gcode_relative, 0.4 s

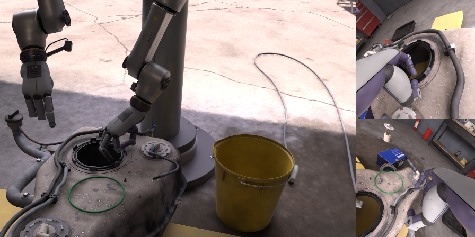R 624 -233 515, 1 10 -100, 96 27 3, 32, tips 17 14 124, 26 89 125, 6 36 99, -11 30 88. L 499 -73 351, -4 5 -100, -64 76 6, 24, tips 18 -38 113, 24 -64 114, 6 -94 138, -11 -30 88. Camera 1513 129 1048, -87 -3 -49, -7 100 6

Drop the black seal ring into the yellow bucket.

T1 G91 G1 X0.0 Y0.0 Z0.0 A0.0 B0.0 C0.0 S31.9
T2 G91 G1 X0.4 Y0.1 Z-1.7
